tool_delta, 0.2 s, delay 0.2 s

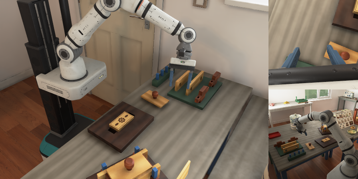R 210 583 850, -12 88 -45, -96 0 26, 69. Base. Camera 723, 0 58 81, 100 0 0

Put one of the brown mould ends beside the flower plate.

R503501500500500500500 B551493592
